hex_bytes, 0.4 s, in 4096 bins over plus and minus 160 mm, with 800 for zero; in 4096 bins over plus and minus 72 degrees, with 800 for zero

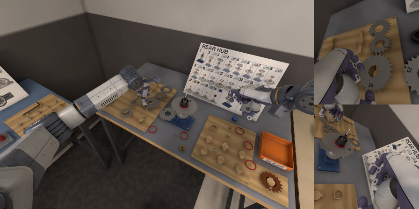R 298 398 371, -10 98 18, -48 -21 85, 30, tips 16 15 107, 16 79 108, 6 43 74, -10 40 66, -21 39 59. L -51 529 554, 12 99 -10, -13 -9 -99, 27, tips 16 -18 106, 16 -76 108, 6 -44 74, -10 -40 66, -22 -39 60. Base. Head 13 45. Camera 596, 0 71 70, 100 0 0

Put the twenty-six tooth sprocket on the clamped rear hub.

7FA800801800800800AF08008008008008008008008008008008008008008008007F878D9E28058027F2B90800800800800800800800800800800800800800800800800800800800800
